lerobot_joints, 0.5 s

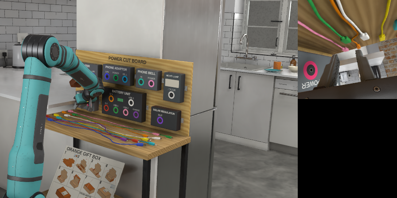R joints -30 9 108 62 46 -94, 637 502 60, 7 78 -63, -100 8 0, 32. Camera -525 -1259 545, 68 70 -20, 72 -69 4
{"j1.pos": -30.3, "j2.pos": 9.4, "j3.pos": 108.4, "j4.pos": 61.8, "j5.pos": 46.3, "j6.pos": -94.0, "grip.pos": 29}

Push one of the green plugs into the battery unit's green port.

{"j1.pos": -29.7, "j2.pos": 14.5, "j3.pos": 103.8, "j4.pos": 63.3, "j5.pos": 57.0, "j6.pos": -103.1, "grip.pos": 25}
